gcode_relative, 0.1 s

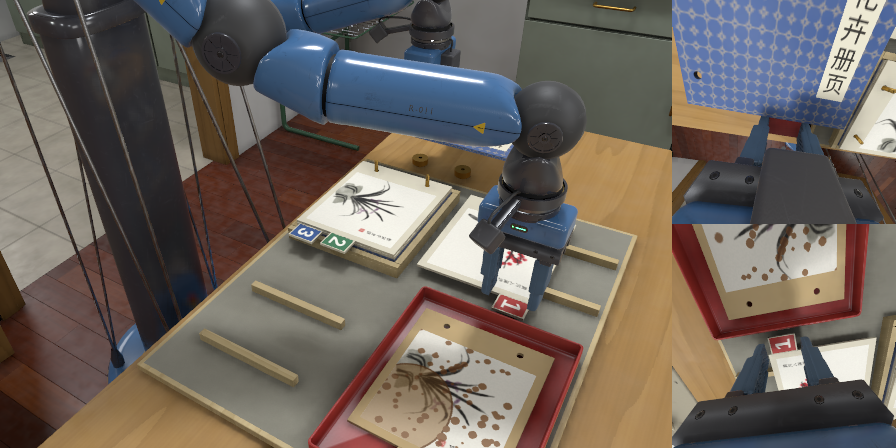R 619 -46 56, 0 0 -100, -100 -1 0, 45. L 352 264 88, 0 0 -100, 1 -100 0, 39. Base. Camera 747 -600 558, -45 66 -60, 84 54 -4

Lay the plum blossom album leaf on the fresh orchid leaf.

T2 G91 G1 X0.0 Y0.0 Z0.0 A0.0 B0.0 C0.0 S29.4
